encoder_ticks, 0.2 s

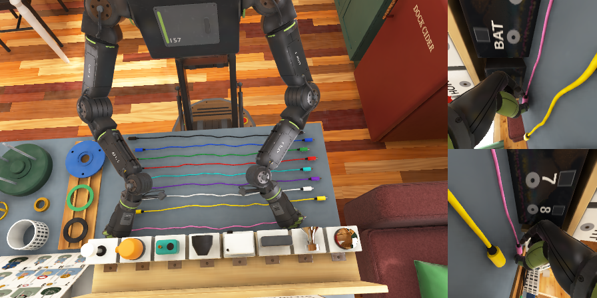R joints 35 26 -51 73 -18 -71 29, 594 -322 13, 10 -73 -67, 100 7 6, 15, tips 14 26 124, 15 67 125, 6 43 74, -10 40 66, -21 39 60. L joints 36 24 -53 74 -18 -76 33, 584 307 13, 6 73 -68, -100 1 -7, 4, tips 13 -33 125, 16 -59 126, 7 -45 65, -10 -41 58, -22 -41 53. Torso joints 454. Base. Camera 706 96 988, -37 -2 -93, 5 100 -4
2452,2340,1470,2878,1841,1245,2378,15,14,26,124,15,67,125,6,43,74,-10,40,66,-21,39,60,2461,2324,1444,2885,1843,1184,2421,4,13,-33,125,16,-59,126,7,-45,65,-10,-41,58,-22,-41,53,454,0,0,2048

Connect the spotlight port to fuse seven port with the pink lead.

2448,2339,1469,2873,1840,1251,2386,13,25,28,124,15,67,125,6,43,74,-10,40,66,-21,39,60,2461,2324,1444,2884,1844,1185,2419,10,13,-28,125,15,-64,126,6,-45,65,-9,-41,58,-21,-41,52,454,0,0,2048
